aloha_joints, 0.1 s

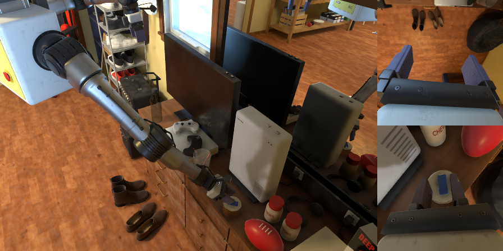R joints 14 53 -62 51 -14 -42 -44, 352 -699 709, 37 -73 -58, -90 -44 -1, 36. L joints 93 10 -80 98 92 -91 -119, 462 -74 1226, 5 -15 -99, -46 -88 11, 94. Torso joints 699. Base. Camera -338 -1047 1697, 60 51 -62, 65 -76 0
[1.618, 0.182, -1.401, 1.716, 1.597, -1.586, -2.074, 1.00, 0.236, 0.920, -1.088, 0.890, -0.242, -0.731, -0.768, 0.38, 0.699, 0.000, 0.000, 0.000]

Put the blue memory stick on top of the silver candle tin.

[1.618, 0.181, -1.401, 1.716, 1.597, -1.587, -2.074, 1.00, 0.190, 1.068, -1.082, 1.179, -0.078, -0.820, -0.857, 0.38, 0.699, 0.000, 0.000, 0.000]
